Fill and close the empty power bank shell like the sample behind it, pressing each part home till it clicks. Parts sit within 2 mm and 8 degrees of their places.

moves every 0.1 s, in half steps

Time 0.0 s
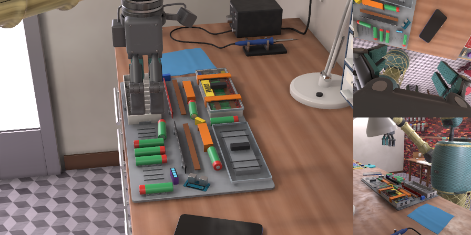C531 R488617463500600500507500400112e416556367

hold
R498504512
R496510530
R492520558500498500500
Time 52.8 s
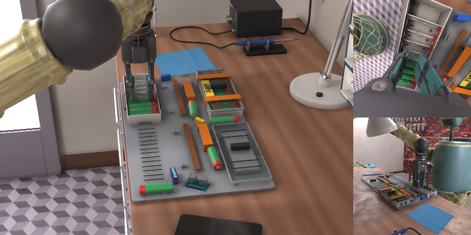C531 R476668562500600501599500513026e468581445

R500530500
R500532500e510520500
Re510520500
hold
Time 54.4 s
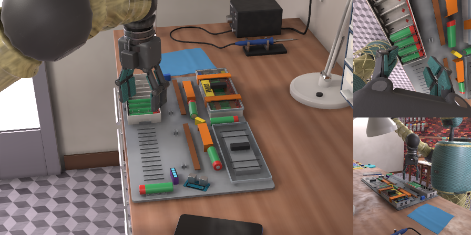C531 R479662541501600501582500443073e460570428

R513500419500580500500e463462443
R513498419500580500500e462462447
R510500420500580502500e459464451
R512500421500580502500e456462454
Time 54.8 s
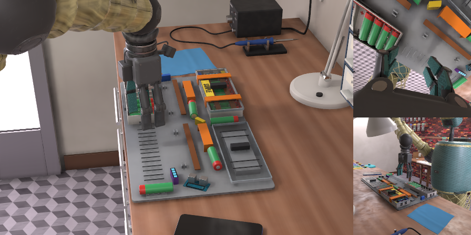C531 R482662525501600502542501409073e451562416

R512500421498578500500e456464456
R512500421498578500500e455466460
R511502418500580500500e453466462
R510500420500580500500e452466464
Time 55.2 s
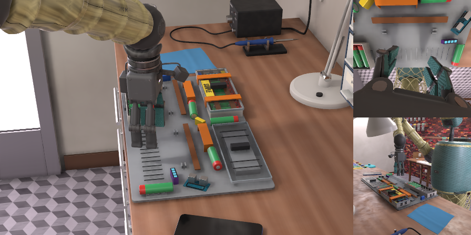C531 R485662506501600501477501403073e441554407

R512498421500580500500e451468470
R512500421500580500500e450468473
R512500421500580500500e450470475
R510500420498580500500e451470480
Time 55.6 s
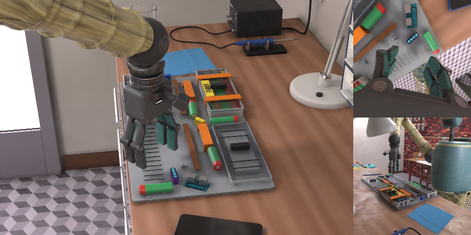C531 R487662488502600501426502433073e431547400

R510500420498578500500
R511502425500574500500
R509506436500564500500e466478495
R507514456500546500500e484488501
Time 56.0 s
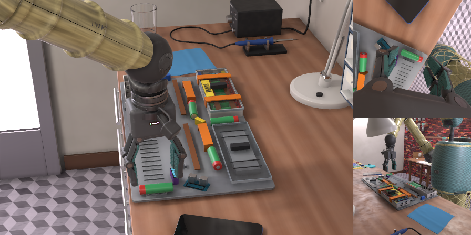C531 R489663473502600501402502478073e421542397

R503520476500526500500e495494505
R500514490498510500500e501498506
R500504498e501500504
hold
hold
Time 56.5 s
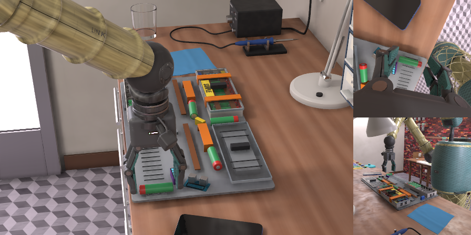C531 R490666471502600500401502486073e421541397

hold
R500510502500500502500
R500520500499500504500
R502522500
R500514500
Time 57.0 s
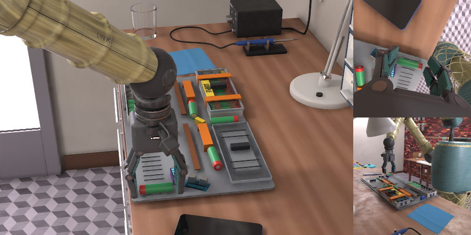C531 R490669471500600500401500486073e423542399

R498506500
R500502500500500500483
hold
R500500502
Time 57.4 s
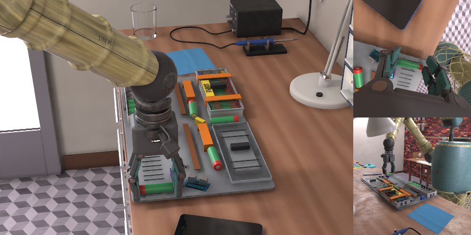C531 R490670471500600500401500486065e424543399

hold
R500496502
R500474500
R499452504500498500500e479492483
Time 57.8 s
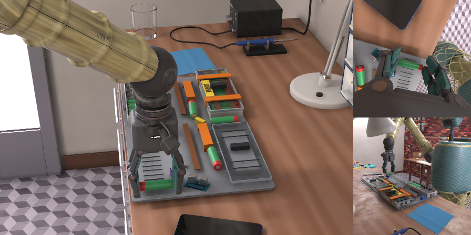C531 R490666471500600500401500485064e422542399

R496448518500484498500
R495460536500466498500
R494476560500444500500e522512504
R488490577498430500500e541522510
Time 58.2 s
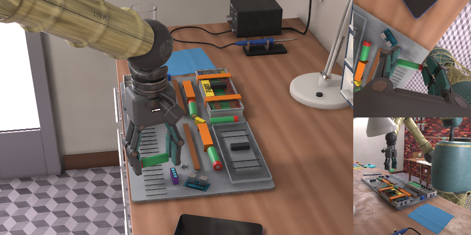C531 R488659481501600500410501456064e422542397

R487500583500424498500e547526518
R486500587500420498500e549528522
R486500587500420498500e550528527
R486500587500420498500e549528530
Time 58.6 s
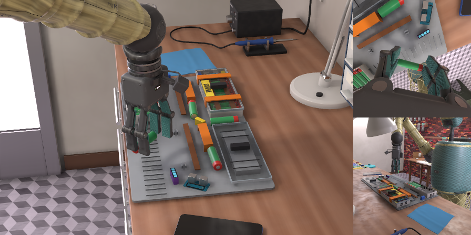C531 R486659499503600500450501413064e432548403

R489500585500422498500e548530534
R487500585498422498500e547532538
R487500585498420498500e546530542
R487500585498420498500e546530544
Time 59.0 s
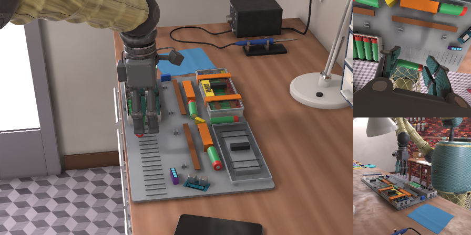C531 R483659518504600500508500400064e443554411

R487500585498422498500e545532548
R487500583498422498500e543532552
R487500585496420497500e540534555
R486500587496420497500e539534559
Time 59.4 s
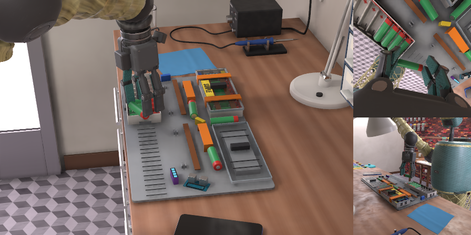C531 R480659534506600500556497417064e452561423

R487502585496422497500e537534561
R487500585496420497500e534534562
R487500585496420497500e530536563
R487500583496422497500e528536565
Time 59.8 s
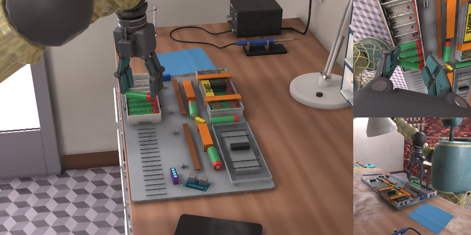C531 R477659554507600501595493470064e459568437

R488504579496428497500e524536564
R490506569497436495500e519532557
R492510549496454497500e514526542
R494514527498472498500
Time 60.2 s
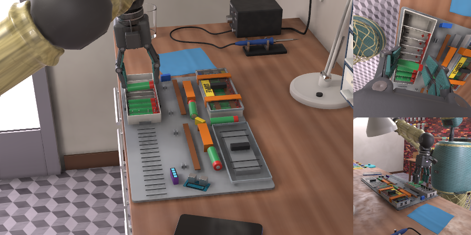C531 R475661567509600501599491511064e463575449

R498510512
hold
R498500500500500500500
hold
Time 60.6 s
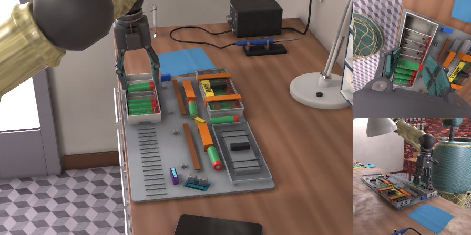C531 R475662568509600502599491514064e464576450

R500500500
hold
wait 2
R498510500
R498520500
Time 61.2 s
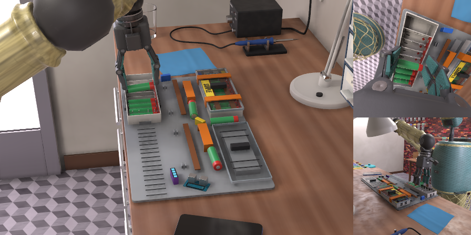C531 R475662568509600502599491514064e464576450

R498518500
R498512500500500502500
R498510500498500510500
R504510501497500516500
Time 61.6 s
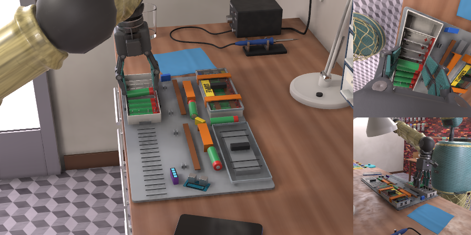C531 R475666568506600501599493514064e465578451

R504510501497500514500
R502504500499500506510e511518498
R498500500500500500506
hold
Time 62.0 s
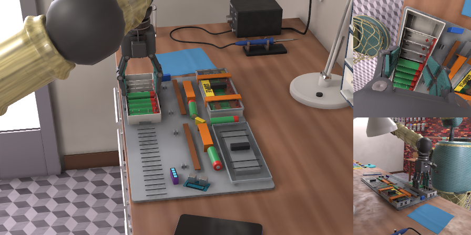C531 R475667568500600500599500514072e467582451

hold
R500498500
R500494500
R500490500500502500460
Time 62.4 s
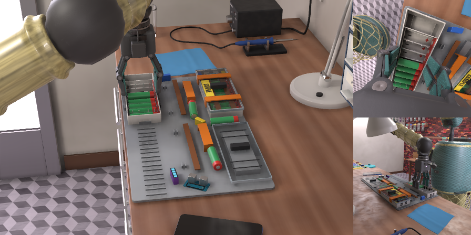C531 R475667568500600500599500514070e467582451

R500492500500502500460
R500496500500500500467
hold
hold
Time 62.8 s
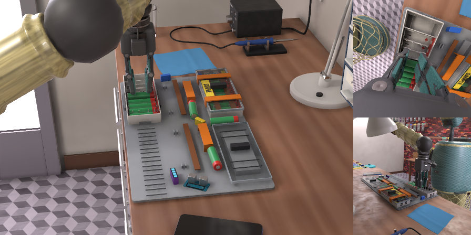C531 R475666568500600500599500514026e467581451

R500506500502500500500
R500512500
R500516500
R500522500
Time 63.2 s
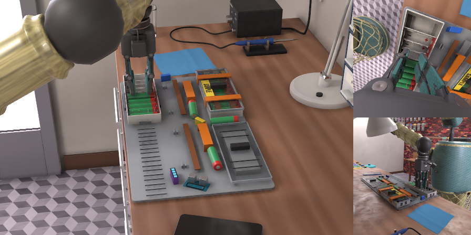C531 R475667568500600501599500514026e467582451

R500528500
R500530500
R500532500
hold
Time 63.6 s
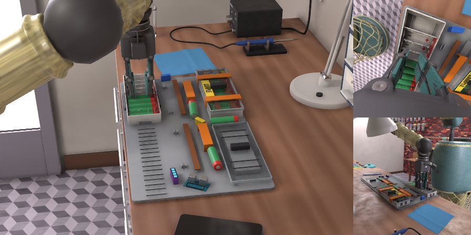C531 R475668568501600500599499514026e467582451

hold
R500520500e507514493
R500508500e506510491
R500492500
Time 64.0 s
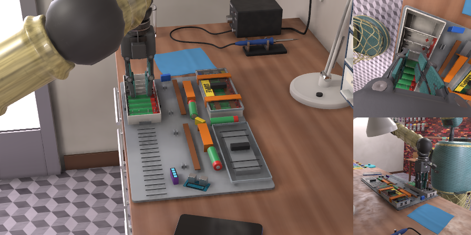C531 R475668568500600500599500514026e468582451

R501476504
R508468520502498500500
R520472543502496500505
R537486571500492500500e503520566
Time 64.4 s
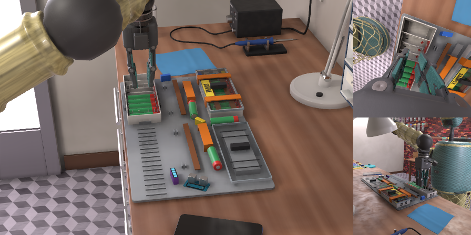C531 R477662572500600501599500515029e467581454

R545494591498488500500e502534588
R546504595498488498500e499538596
R542508586500490498500e496536587
R529512559500492498500
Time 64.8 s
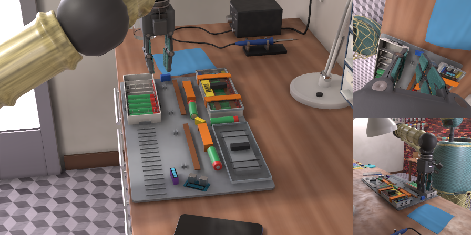C531 R487662591500600500597500523031e467589473

R516518532
R505512513
R502504502
hold
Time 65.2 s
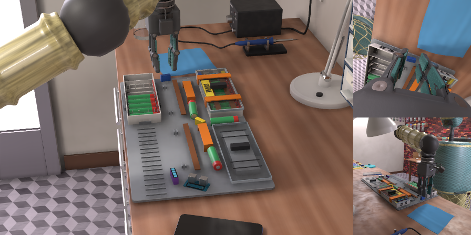C531 R489665595500600500597500525031e466591478

hold
hold
R500514500502498500500
R500524500502496500500
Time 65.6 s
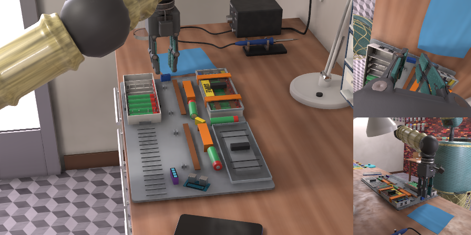C531 R489667595500600500597500526031e467591478

R500526500
R500516500
R498508500
R498502500500500500485
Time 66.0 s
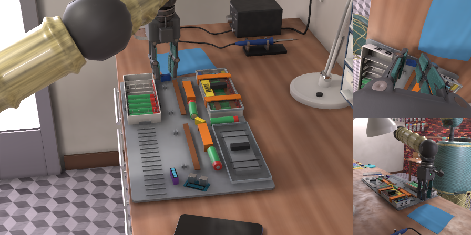C531 R489670595500600501596500527030e467593478

R500500500
R500500500
hold
R500496500
R500474500e498494498
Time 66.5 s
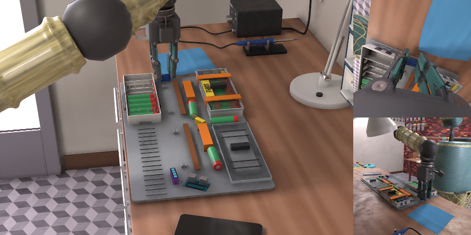C531 R489670595500600501596500527025e467593478

R498450500500498500500e495484495
R489448496500484500500e494482491
R477460491500466500500e499488485
R464478487500444500500e504496478
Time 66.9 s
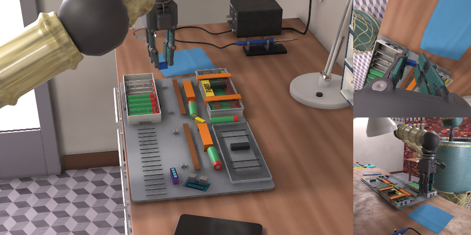C531 R487661595500600501594499534025e466590476

R455490483500426500500e511506476
R449498481498418500500e513514476
R447500481498416500500e513516476
R447500481500416502500e514518480
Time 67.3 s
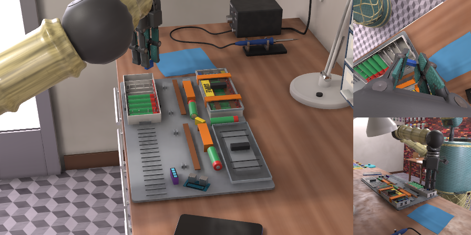C531 R476659590501600500556499583025e469592470

R446500483500416502500e514520480
R451502482500420500500e512518482
R455508483500428500500e511520486
R467510489500448500500e510518492
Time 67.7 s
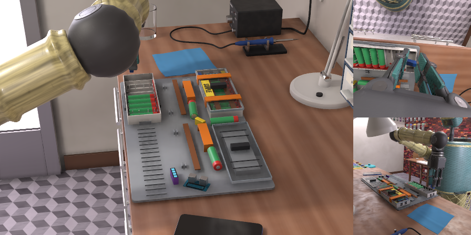C531 R465659586501600501500499600025e471595466

R483514494500470502500
R492512498500486502500
R498506500
hold
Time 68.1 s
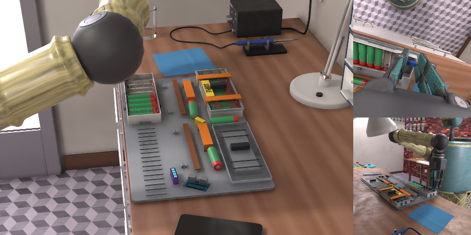C531 R463662586500600501486499599025e473598465

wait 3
R500500500
hold
hold
R500506500498502500500
R500512500498502502500
R500512500
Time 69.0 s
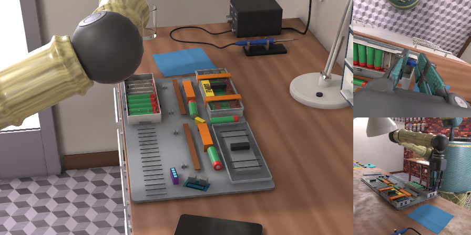C531 R463663586500600500487500599025e473598466

R500510500
R498504502
R495502503
R498504502
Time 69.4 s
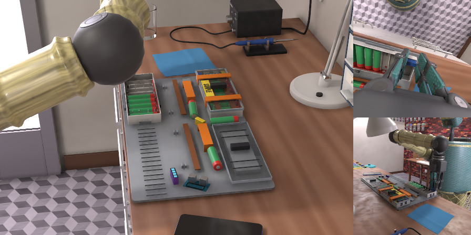C531 R463664586499600500487500599025e473598466

R500508500
R500512500
R498512500
R498508500
